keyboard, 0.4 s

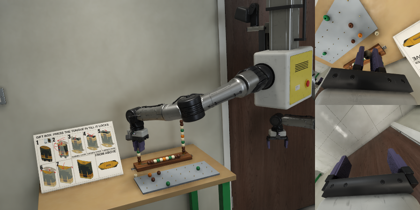R 692 782 1823, 0 100 0, -99 0 14, 94. L -143 570 1442, 0 100 0, -86 0 51, 19. Base. Camera 1503, -2 24 97, 100 9 0

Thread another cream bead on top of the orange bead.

L> a8 r75 w54 x4
